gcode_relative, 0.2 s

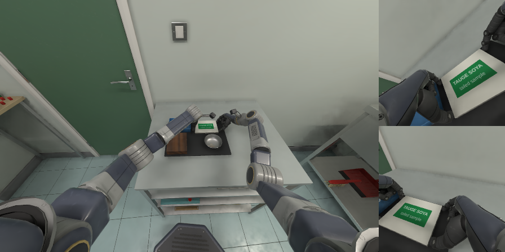R 705 -147 24, -6 56 -83, 99 10 0, 48, tips 16 3 125, 15 90 125, 6 43 74, -10 40 66, -21 39 59. L 686 21 24, 0 3 -100, -99 -10 0, 48, tips 16 -4 124, 15 -90 126, 7 -43 74, -10 -40 66, -22 -39 59. Base. Camera 115 5 616, 69 5 -72, 7 -100 0

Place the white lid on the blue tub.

T1 G91 G1 X-0.7 Y4.8 Z0.0 A0.0 B0.0 C0.0 S49.2
T1 M100 (thumb) -1.0 -0.6 0.0
T2 G91 G1 X0.5 Y-5.0 Z0.2 A0.0 B0.0 C0.0 S48.9
